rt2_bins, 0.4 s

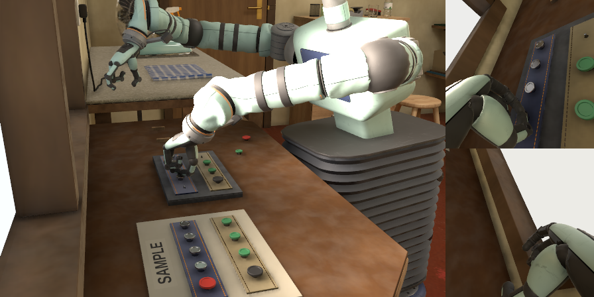R 679 -135 165, 0 0 -100, 91 42 0, 34, tips 12 8 93, 13 71 94, 6 36 62. L 644 175 33, 0 0 -100, -61 79 0, 0, tips 15 -34 89, 16 -44 90, 5 -37 55. Base. Camera 926 990 406, -40 -85 -34, -91 42 0

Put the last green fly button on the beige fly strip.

0 128 128 128 128 128 128 148 128 128 128 128 128 128 128 128 128 95 108 143 128 128 100 209 127 140 129 126 117 129 128 128 134 128 128 128
